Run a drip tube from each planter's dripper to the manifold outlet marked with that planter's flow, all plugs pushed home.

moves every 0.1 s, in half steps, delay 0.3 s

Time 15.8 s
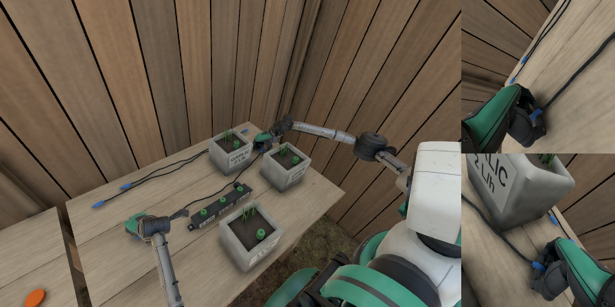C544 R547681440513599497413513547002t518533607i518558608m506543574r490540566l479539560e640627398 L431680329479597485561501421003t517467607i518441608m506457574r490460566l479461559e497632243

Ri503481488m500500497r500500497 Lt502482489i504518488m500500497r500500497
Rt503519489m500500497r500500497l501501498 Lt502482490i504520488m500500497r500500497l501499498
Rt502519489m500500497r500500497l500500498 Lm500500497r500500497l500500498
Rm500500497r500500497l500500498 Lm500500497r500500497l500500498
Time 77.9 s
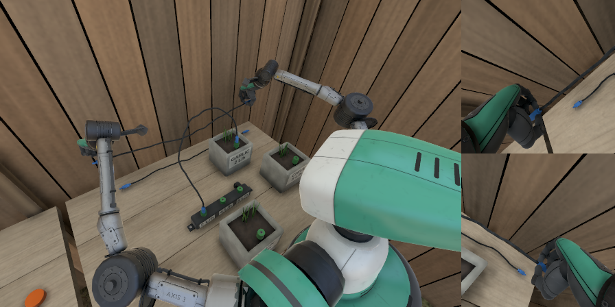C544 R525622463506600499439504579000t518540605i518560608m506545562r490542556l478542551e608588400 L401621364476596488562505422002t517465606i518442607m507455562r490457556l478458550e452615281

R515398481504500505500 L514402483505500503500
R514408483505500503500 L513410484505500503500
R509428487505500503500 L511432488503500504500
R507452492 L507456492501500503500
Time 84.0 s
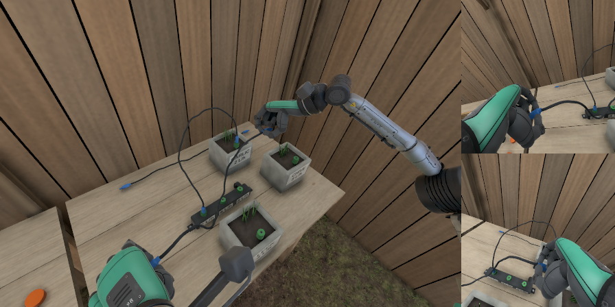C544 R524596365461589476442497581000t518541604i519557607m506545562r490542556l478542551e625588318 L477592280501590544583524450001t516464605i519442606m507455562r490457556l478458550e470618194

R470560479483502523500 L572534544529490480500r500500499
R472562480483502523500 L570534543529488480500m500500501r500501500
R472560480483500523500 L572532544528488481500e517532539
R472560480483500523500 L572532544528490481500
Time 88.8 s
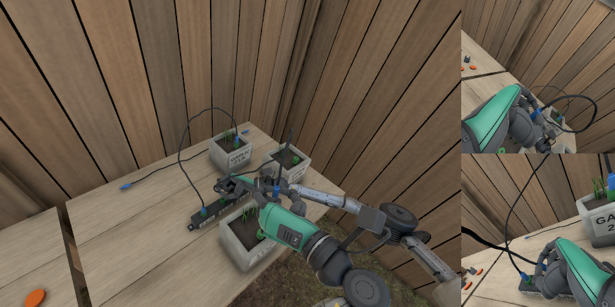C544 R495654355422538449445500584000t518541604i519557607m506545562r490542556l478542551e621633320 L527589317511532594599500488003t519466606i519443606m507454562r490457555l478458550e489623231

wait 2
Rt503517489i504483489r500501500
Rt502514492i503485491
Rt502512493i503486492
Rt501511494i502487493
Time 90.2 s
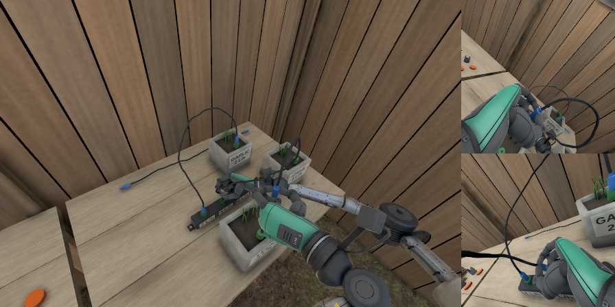C544 R495654355422538449445500584000t516540605i518557608m506545562r490543556l478542551e621633320 L527589317511532594599500488002t518466606i519442606m507454562r490457555l478458550e489623231

Rt503509495
hold
hold
hold
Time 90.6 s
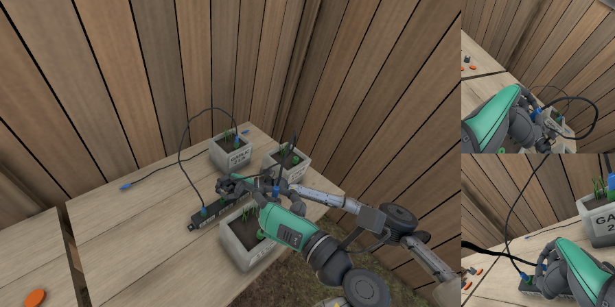C544 R495654355422538449445500584000t516540605i518557608m506545562r490543556l478542551e621633320 L527589317511532594599500488002t518466606i519442606m507454562r490457555l478458550e489623231

hold
hold
hold
hold
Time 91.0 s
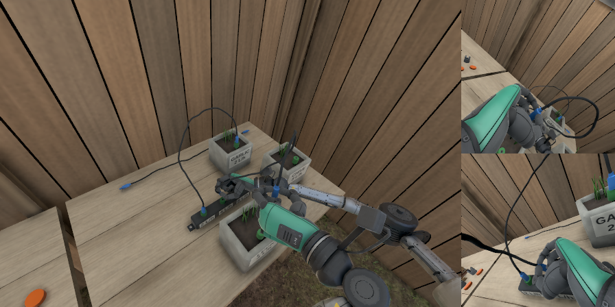C544 R495654355422538449445500584000t517540605i518557608m506545562r490543556l478542551e621633320 L527589317511532594599500488002t518466606i519442606m507454562r490457555l478458550e489623231

hold
hold
hold
hold
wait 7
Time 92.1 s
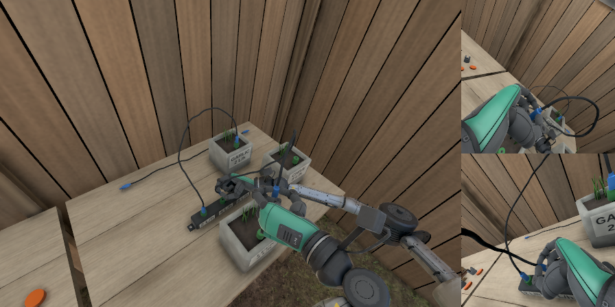C544 R495654355422538449445500584000t517540605i518557608m506545562r490543556l478542551e621633320 L527589317511532594599500488002t518466606i519442606m507454562r490457555l478458550e489623231

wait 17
R501500498499498502500 L496500498501494498500e501490503
R500500496497496505500 L494502499501486498500e502478505
R498502495494494506500 L492504498500476500500e506468510
R499502493494492506500 L490504497500470500500e515470518
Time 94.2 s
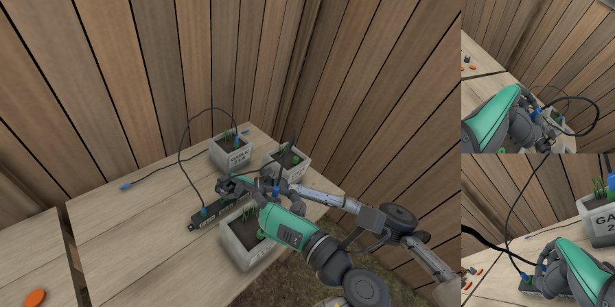C544 R495654355422537449445500584000t517540605i518557608m506545562r490543556l478542551e621634320 L527589317511531594599500489002t518466606i519442606m507454562r490457555l478458550e489623231

R500502491493492508500 L490506497500470500500e516468516
R499502493495494509500 L494506499500472500500e502414496
R501502494496496507500 L492504498500476500500e496386482
R502506492 L487502495500480500500t501489495i502510495e500408479
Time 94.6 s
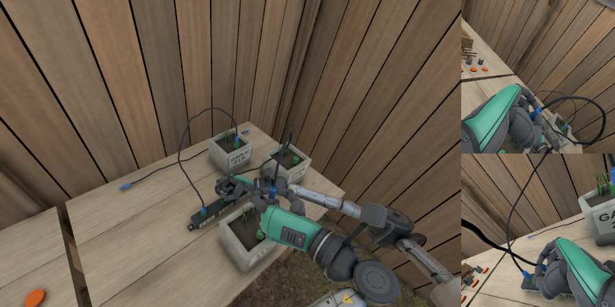C544 R495655353424532444441501581000t517540605i518557608m506545562r490543556l478542551e620638319 L524590316493531595600500507002t518466606i519442606m507454562r490457555l478458550e491616234

R498504495499498502500 L491502495t501487494i503512494e502452488
Lt501485492i503514492
L500502500498500499500i499513492
Lt503491495i496508495
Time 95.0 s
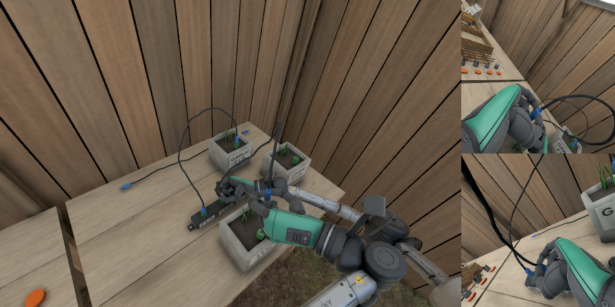C544 R495655352424527441439500579000t517540605i518557608m506545562r490543556l478542551e619641318 L522591316477530593597500524002t518465606i519442606m507454562r490457555l478458550e491598230

Lt504493497i499508495
hold
hold
hold
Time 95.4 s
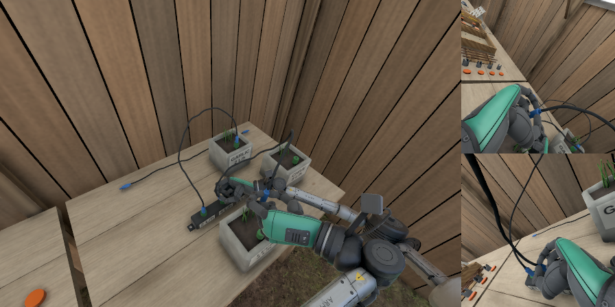C544 R495656352424527441439500579000t517540605i518557608m506545562r490543556l478542551e619641318 L521591316477531592597500524002t516465605i518442607m507454562r490457555l478458550e491597231

hold
hold
hold
hold
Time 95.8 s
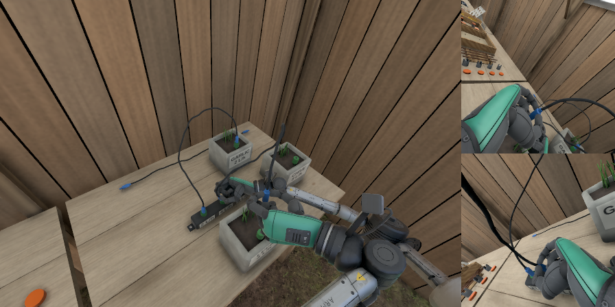C544 R495656352424527441439500579000t517540605i518557608m506545562r490543556l478542551e619641318 L521591316477531592597500524002t517465606i518442607m507454562r490457555l478458550e491598231

hold
hold
hold
hold
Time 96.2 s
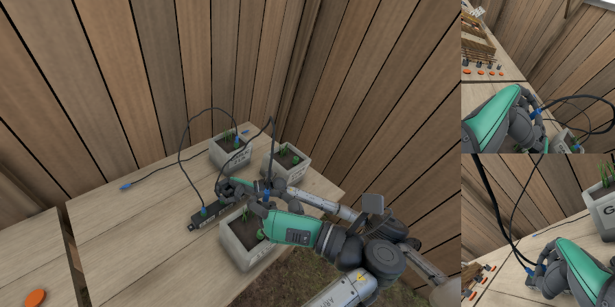C544 R495656352424527441439500579000t517540605i518557608m506545562r490543556l478542551e619641318 L521591316477531592597500524002t517466606i518442607m507454562r490457555l478458550e491598231

hold
hold
hold
R502500501
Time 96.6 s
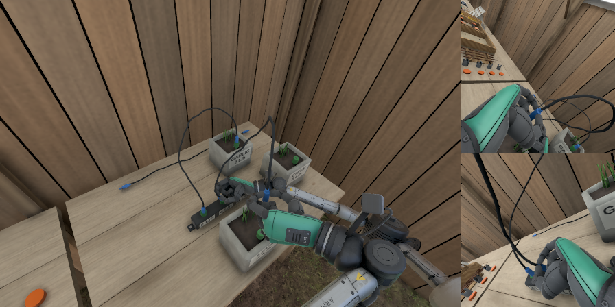C544 R495656352424527441439500579000t517540605i519557608m506545562r490543556l478542551e619641318 L521591316477531592597500524002t517466606i518442607m507454562r490457555l478458550e491598231

R503502504
R502506505
R502508505e494512494
R503508504e497514494
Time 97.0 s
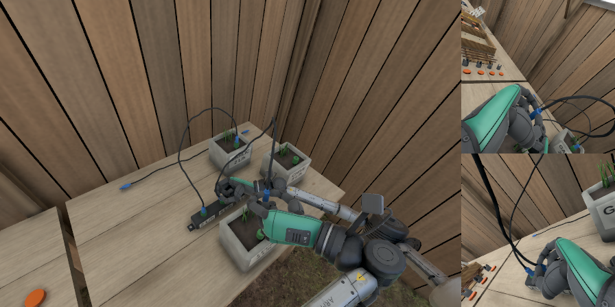C544 R495656352424527441439500579000t517540605i519557608m506545562r490543556l478542551e619642318 L521591316477531592597500524002t517466606i518442607m507454562r490457555l478458550e491598231

R504508502
R502504501
hold
hold
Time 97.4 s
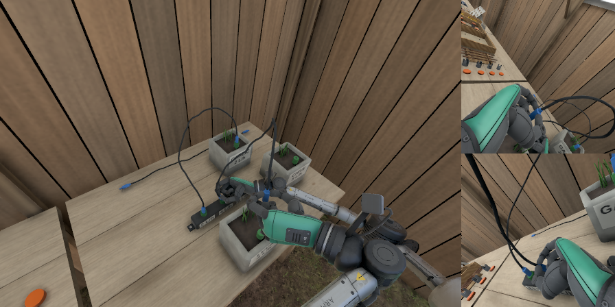C544 R496658353424527441439500579000t517540605i519557608m506545562r490543556l478542551e618644317 L521591316477531592597500524002t517466606i518442607m507454562r490457555l478458550e491598231

hold
hold
hold
hold
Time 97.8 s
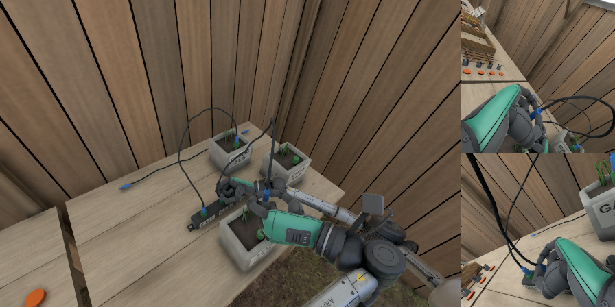C544 R496658353424527441439500579000t517540605i519557608m506545562r490543556l478542551e618644317 L521591316477531592597500524002t517466606i518442607m507454562r490457555l478458550e491598231

R502502501
R503502504501500498500
R505502507502500496500
R507502508503500495500
R508502511504500493500
R508504511507500492500
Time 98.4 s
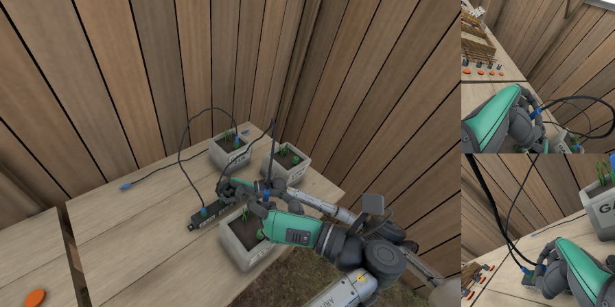C544 R496658353424528441438500579000t518540605i519557608m506545562r490543556l478542551e618643317 L521591315477531592597500524002t517466606i518442607m507454562r490457555l478458550e491598231

R508506511508502490500
R509508509508502490500
R509508509505500491500
R507510508504500493500
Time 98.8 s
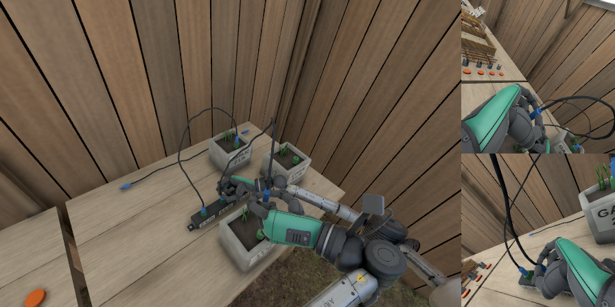C544 R497658355426534442438500579000t518540606i519557608m506545562r490543556l478542551e618640318 L521591315477531592597500524002t517466606i518442607m507454562r490457555l478458550e491598231

R503510506504500493500
R503512504
R502514501
hold
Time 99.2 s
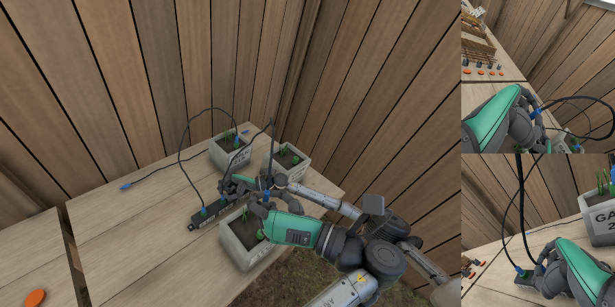C544 R498658356427539444439500579000t518540606i519557608m506545562r490543556l478542551e619638319 L521591315477531592597500524002t517466606i518442607m507454562r490457555l478458550e491598231

R504514502
hold
hold
hold
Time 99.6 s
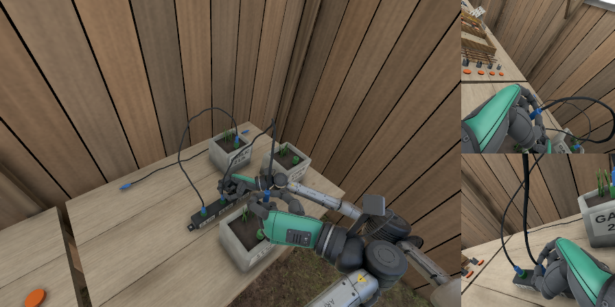C544 R498658356428541444439500579000t518540606i519557608m506545562r490543556l478542551e618638319 L522591315477531592597500524002t517466606i518442607m507454562r490457555l478458550e491598231

hold
R504516502t501514492i502486492m500500501
R504518502t502516490i503485490
R504520502
R504524502
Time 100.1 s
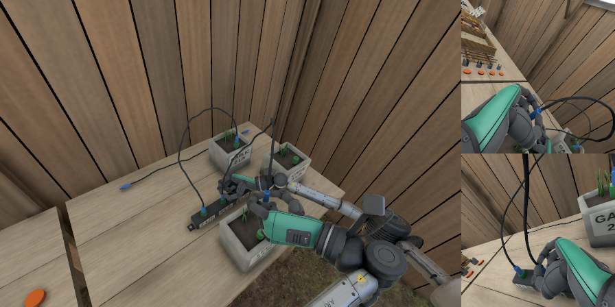C544 R498659356428541444439500579000t519540605i520557608m506545562r490543556l478542551e618638319 L522591315477531592597500524002t517466606i518442607m507454562r490457555l478458550e491598231

R504530502
R504532502499500497500i503484490
R504528502
R504524502
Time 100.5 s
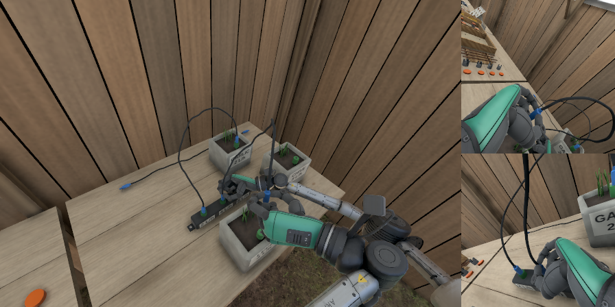C544 R498660356428540444439499579000t519540605i519557607m506545563r490543556l478542551e618639318 L522591315477531592597500524002t517466606i518442607m507454562r490457555l478458550e491598231

R504514502
R504504502
R504502502
hold
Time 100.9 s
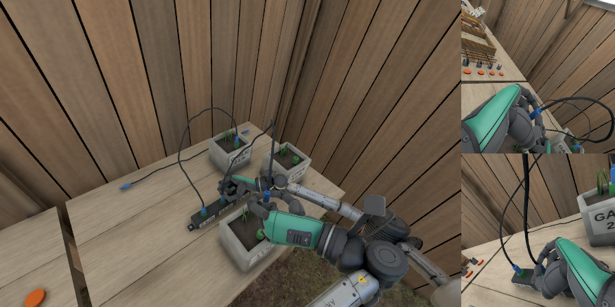C544 R498660356428541444439499579000t518540605i519557608m506545563r490543556l478542551e618639318 L521591315477531592597500524002t517466606i518442607m507454562r490457555l478458550e491598231

hold
hold
hold
L495506497506502494500
L487512491511506488500
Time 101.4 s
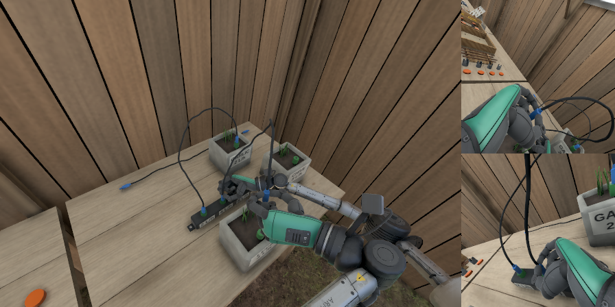C544 R498660356428541444439500579000t518540606i519557608m506545563r490543556l478542551e619639319 L521591315477531592597500524002t517466606i518442607m507454562r490457555l478458550e491598231

L479520484515508481500
L475524479520510477500
L473528478521512475500
L475532479522512473500e465584460
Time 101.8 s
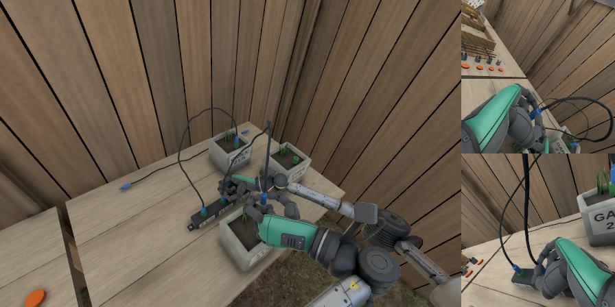C544 R498660356428541444439500579000t518540606i519557608m506545563r490543556l478542551e619639319 L519593314483526595597490520002t517466606i518442607m507454562r490457555l478458550e487602227

L479542484522512473500e479616468
L484554491520510477500t502491496i502509494e495626472
L503564506509506487500t502488495i502511493e517612494
L525572521499502497500t502492497i502508495e539596517
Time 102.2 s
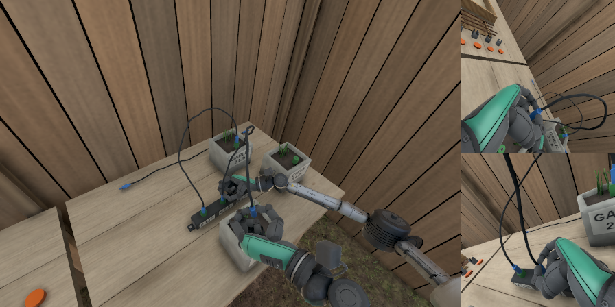C544 R498660356428541444439500579000t518540606i519557608m506545563r490543556l478542551e619639319 L514601309498511599594466506002t517466606i518442607m507454562r490457555l478458550e479620219

L538570530492500502500t501491496i502509495e550578530
L540564531489498508500t501492497i502508496e552562531
L532554525487496511500e545546527
L523546520487496511500e539534521
